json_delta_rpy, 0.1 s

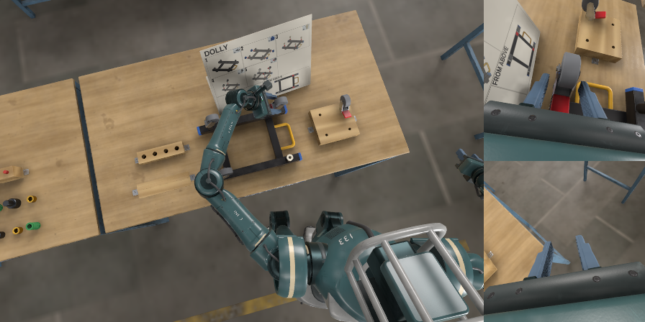R 393 -421 1060, 64 -25 -73, -36 -93 0, 38. L 601 223 973, 19 -70 -69, -96 -27 1, 50. Base. Camera 196 344 1990, 17 1 -98, 2 -100 0

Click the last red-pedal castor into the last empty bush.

{"left": {"position": {"x": -2.3, "y": 9.4, "z": 16.0}}}
